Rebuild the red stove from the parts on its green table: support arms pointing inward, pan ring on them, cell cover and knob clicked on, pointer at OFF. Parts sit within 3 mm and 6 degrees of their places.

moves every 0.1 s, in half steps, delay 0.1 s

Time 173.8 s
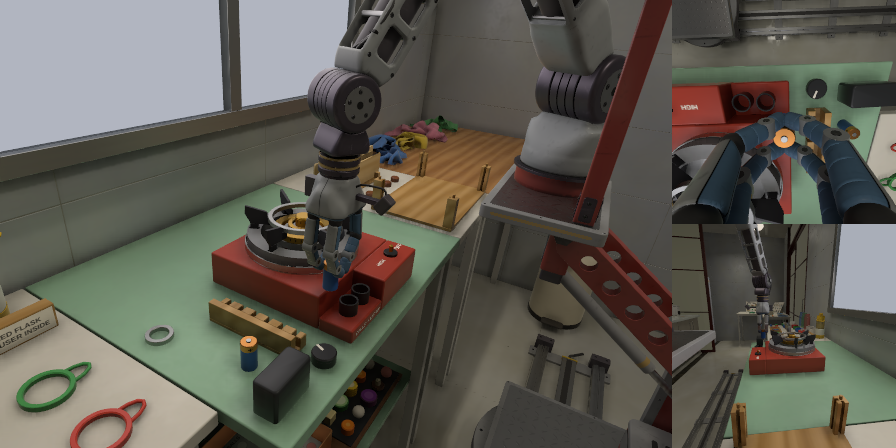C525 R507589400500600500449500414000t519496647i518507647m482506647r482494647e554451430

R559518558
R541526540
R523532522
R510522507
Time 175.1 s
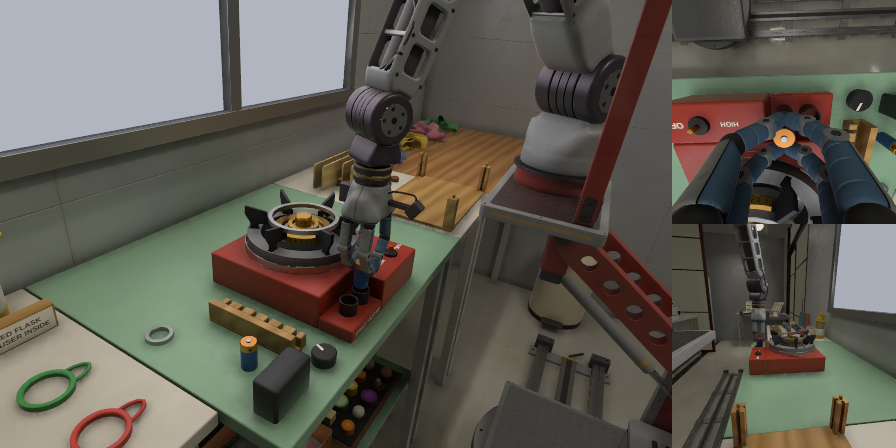C525 R519595412500600500449500414000t519496647i518507647m482506647r482494647e555448434

R504506501501500504500
R502512501
R500518500
R499524498
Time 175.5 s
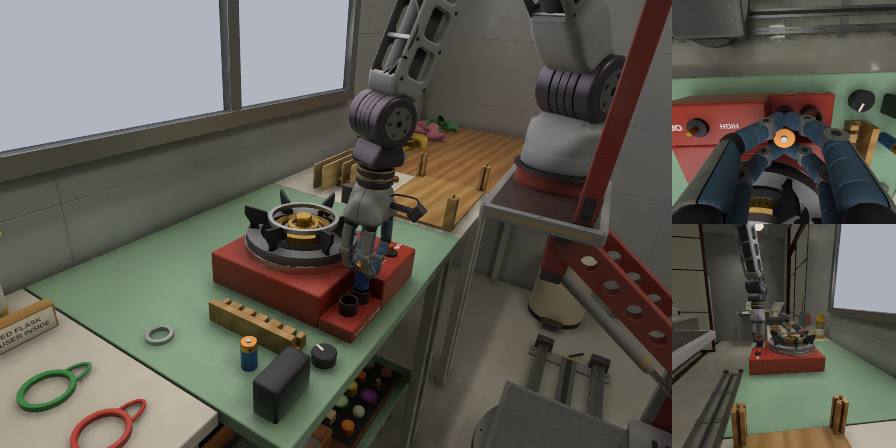C525 R519597412499600501449500414000t519496647i518507647m482506647r482494647e555449432

R500526500
R500524500
R500520500
hold
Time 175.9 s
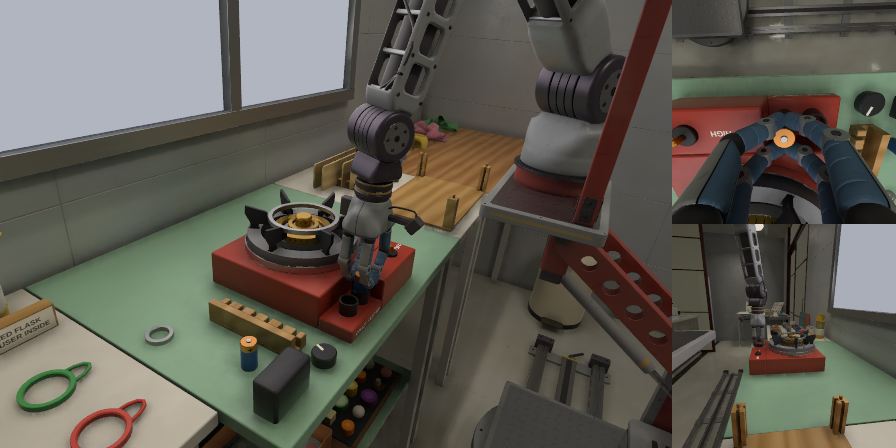C525 R519602412499600501449500414000t519496647i518507647m482506647r482494647e552452431

R500502500
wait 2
Rr500514493
R500500500t499504497i500491495m500492495r500508495
R500498500t499495499i500502498m500503498r500498498
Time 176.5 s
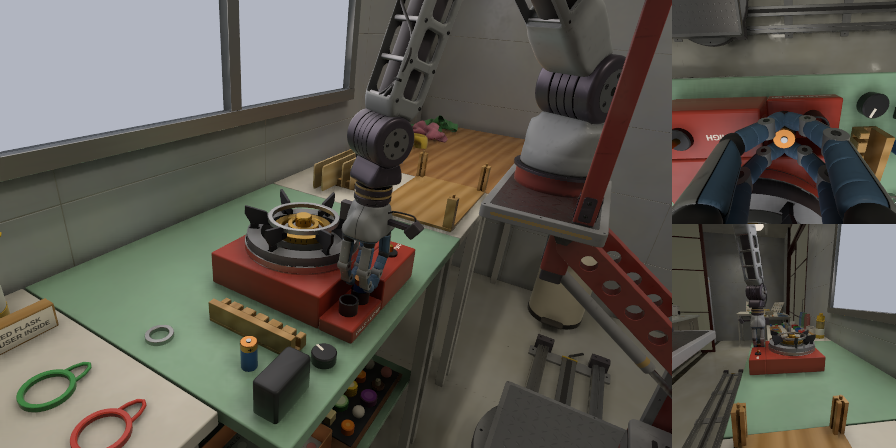C525 R519603412499600501449500414000t519496647i518507647m482506647r482494647e551453431

Rt500489500i500509500m500510500r500490500
Rt500490501i500510501m500510501r500490501
R500496500t500492501m500508501r500491501
R500480500t500497500r500496500
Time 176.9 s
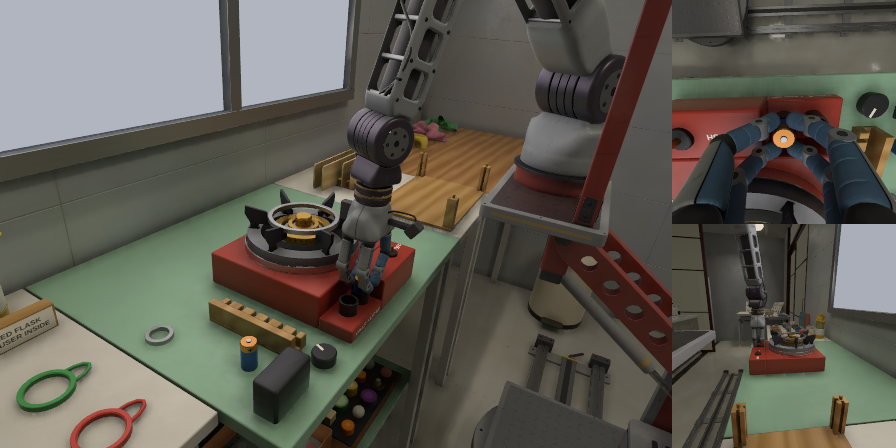C525 R519603412499600501449500414013t519485647i518514647m482514646r482487646e552453431

R500460500r500497500
R492438494r500499500
R480426487
R459434472
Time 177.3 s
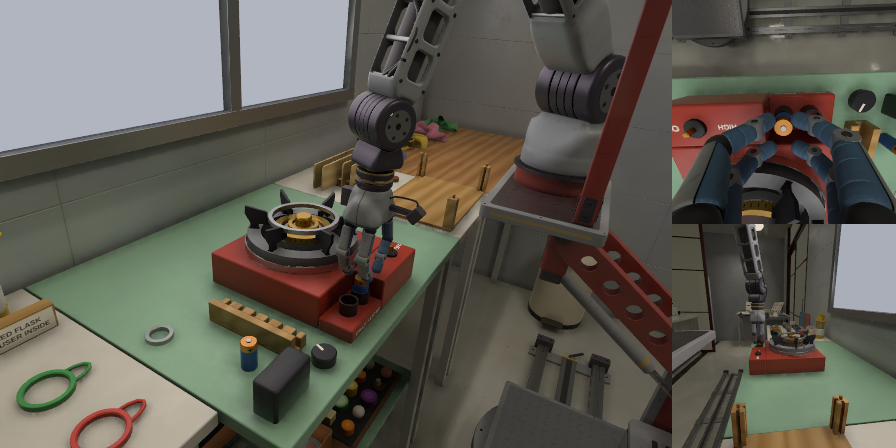C525 R518595411499600501449500414017t519484646i518516647m482516647r482483646e556448433

R438452460
R425476449
R420496446
R420512446
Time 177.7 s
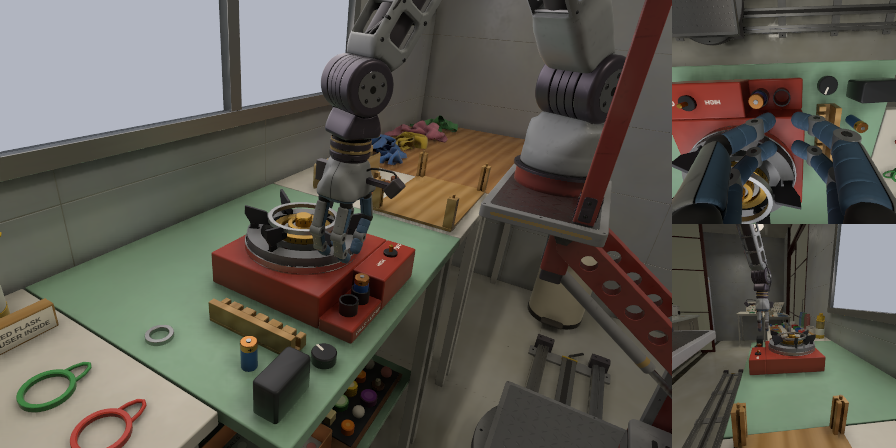C525 R504584402499600501449500414017t519484646i518516647m482516647r482483646e555449432

R420520448
R420528448
R423534450498500501500
R425540449
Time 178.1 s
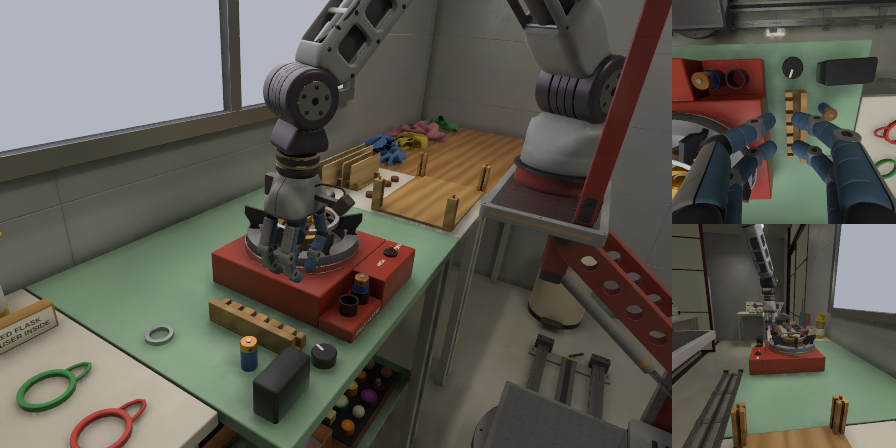C525 R489588392499600501449500414017t519484646i518516647m482516647r482483646e547460427

R428544452
R438548460500500500500
R451546468
R472530481
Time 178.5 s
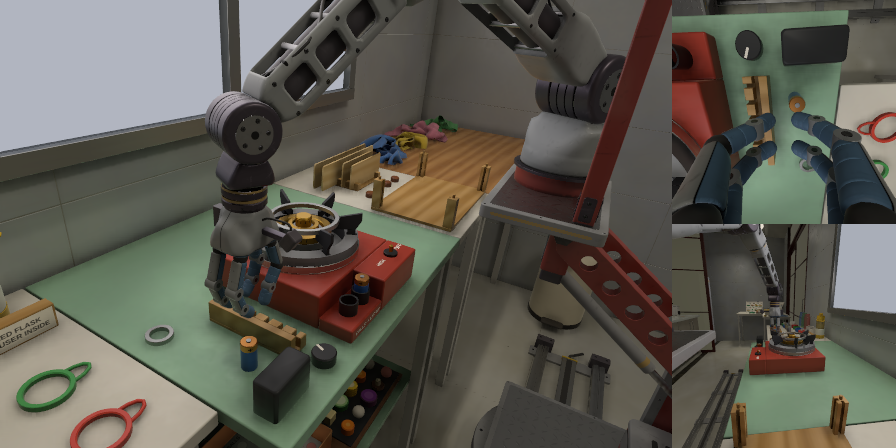C525 R474597381500600501449501414017t519484646i518516647m482516647r482483646e538478421

hold
hold
hold
hold
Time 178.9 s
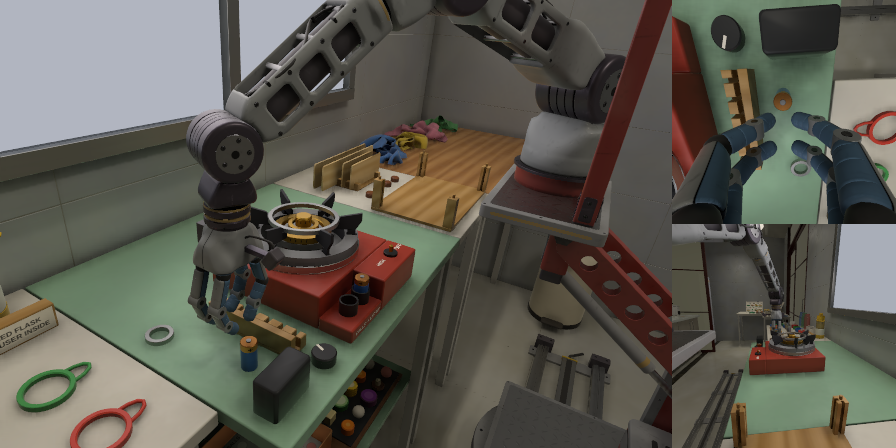C525 R470601379500600500449500414017t519484646i518516647m482516647r482483646e536484420

hold
R500500500
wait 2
R519508488
R536518479498498499500
R532528480
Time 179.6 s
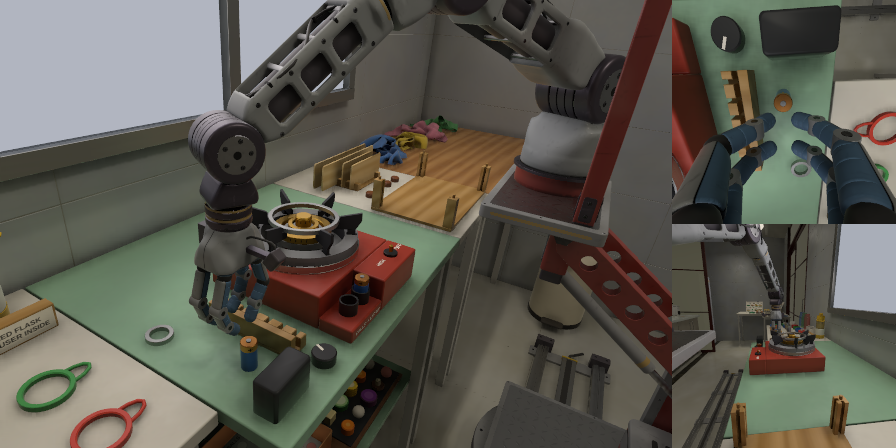C525 R473603377500600500449500414017t519484646i518516647m482516647r482483646e537484418

R519536488
R511536495
R502530499
R500518500
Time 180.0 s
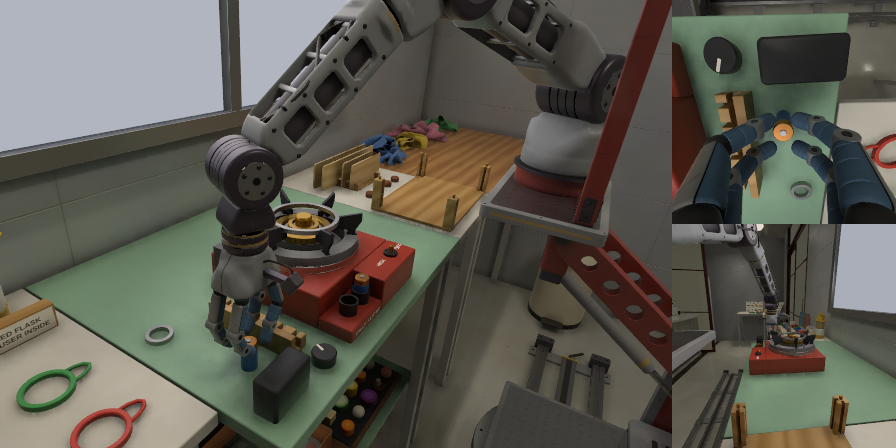C525 R477609375500600499450500413017t519484646i518516647m482516647r482483646e537486416

hold
R500500500
hold
Rt500501500i500497500m500498500r500501500
Rt500505500i500494500m500495500r500505500
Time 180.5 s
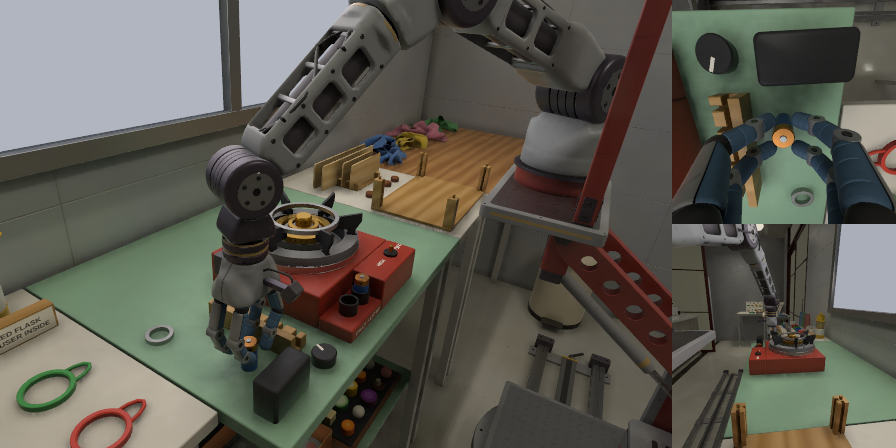C525 R476611375500600499450500413017t519484646i518516647m482516647r482483646e537488416

hold
Rt500505500i500494500m500495500r500505500
Rt500505500i500494500m500495500r500505500
Rt500505500i500494500m500495500r500505500
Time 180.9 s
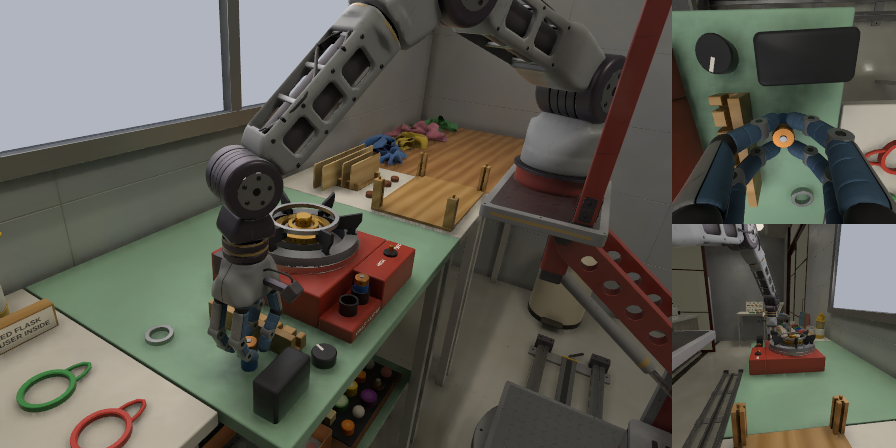C525 R476611375500600499450500413004t519490647i518509647m482510647r482489647e537488416

Rt500505500i500495499m500495500r500505500
Rt500505500m500495500r500505500
Rt500502499i500495498m500497499r500503499
Rt500506497i500489495m500491496r500509496
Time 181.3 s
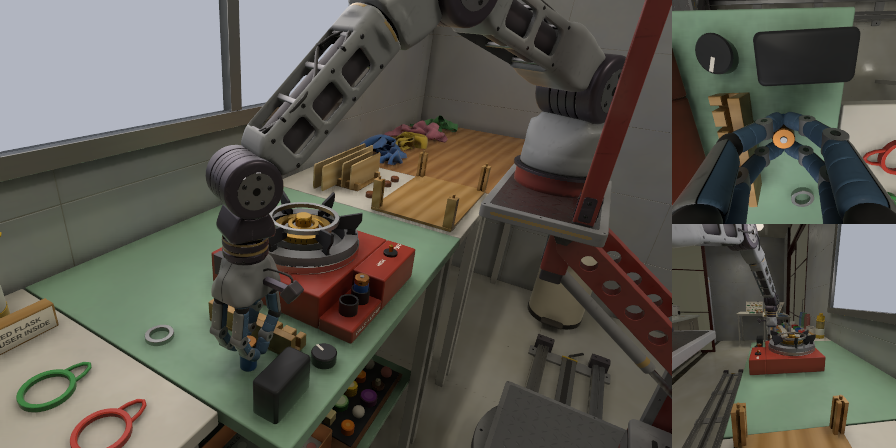C525 R476611375500600499450500413000t519494647i518507647m482507647r482493647e537488416

Rt500510495i500484493m500486493r500514493
Ri500484492m500486493r500514493
R500496500i500485493
R500486500
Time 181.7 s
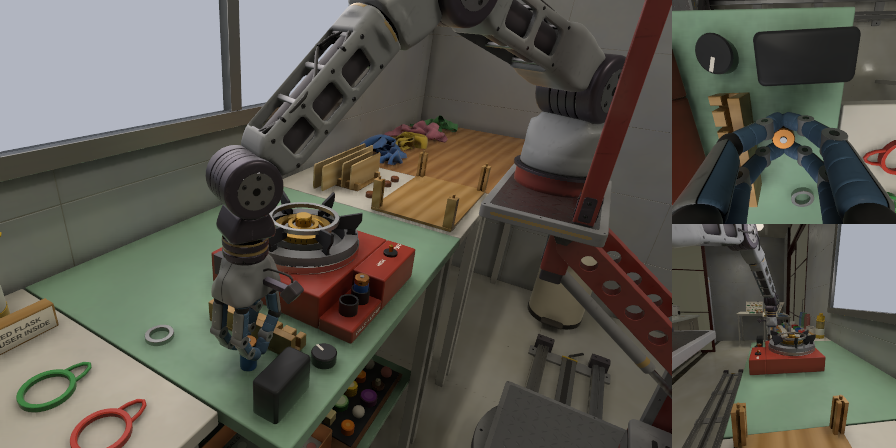C525 R476611375500600499450500413000t519494646i518505647m482505646r482494646e537488416

R501472502
R508456506
R516446512
R532442524
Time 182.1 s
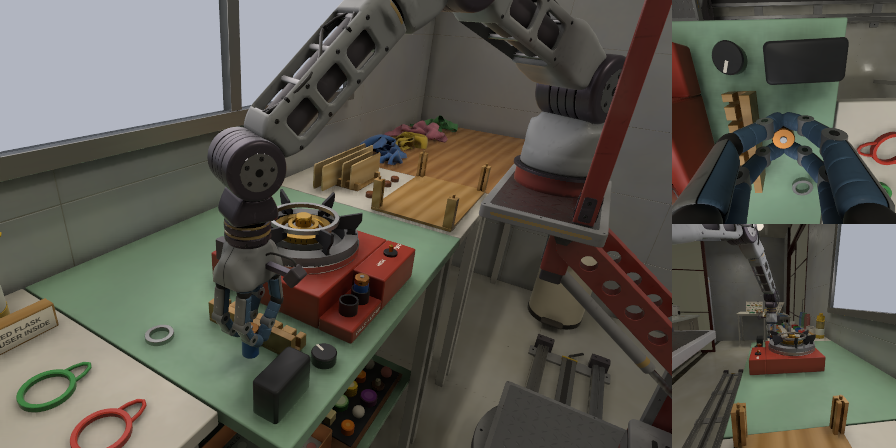C525 R478602376500600499450499413000t519494646i518505647m482505646r482494646e539480418

R548444536
R566452547
R577464557
R582476561
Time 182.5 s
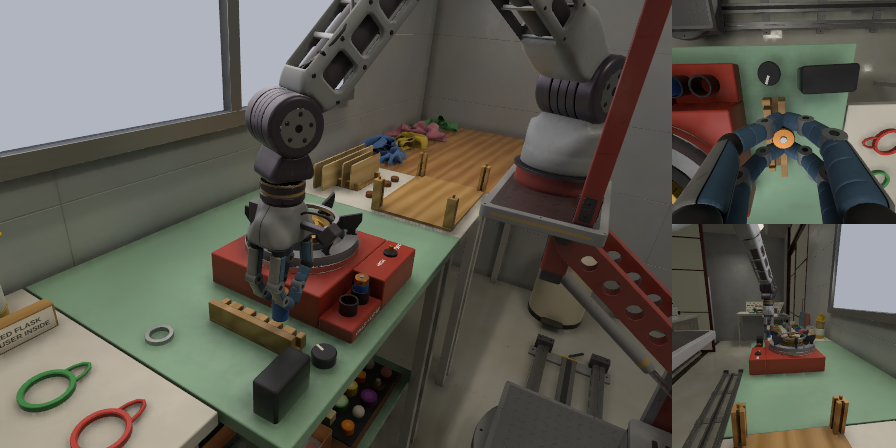C525 R492592386500600499450499413000t519494646i518505647m482505646r482494646e547462424

R583486563
R582498559
R576508555
R555520540
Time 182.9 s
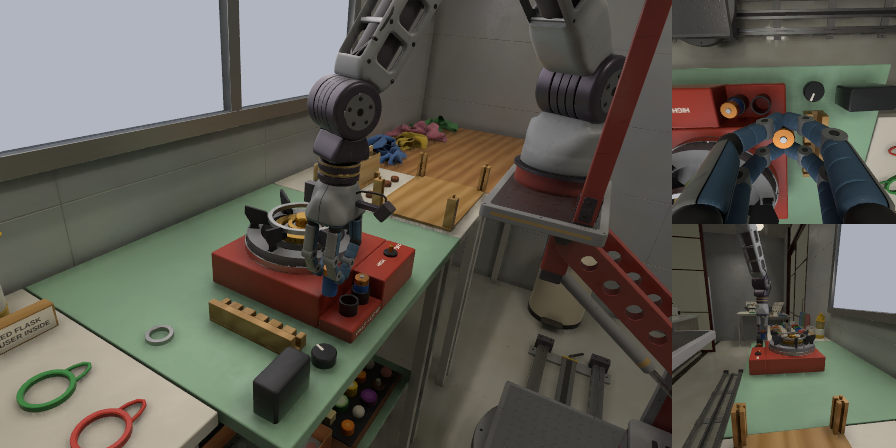C525 R509591400500600499450499413000t519494646i518505647m482505646r482494646e555451430

R532528524500498500500
R514520511
hold
R500500500
